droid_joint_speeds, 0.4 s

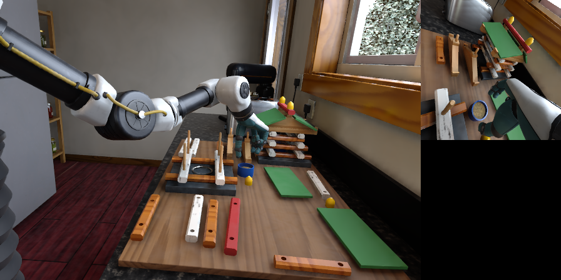R joints 47 20 53 5 -66 13, 642 -457 94, 0 0 -100, 91 -41 0, 65, tips 15 7 124, 23 86 126, 6 87 125, -10 40 66, -22 39 60. Torso joints 460. Base. Camera -171 -662 366, 89 36 -28, 40 -92 6

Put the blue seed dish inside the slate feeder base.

[0.01, -0.01, -0.10, 0.00, 0.08, -0.02, 0.33, 0.000, 0.000, 0.000, 0.000, 0.000, 0.000, 0.000, 0.000, 0.000, 0.000, 0.000, 0.000, 0.000, 0.000, 0.000, 0.000, 0.000, 0.000, 0.000]
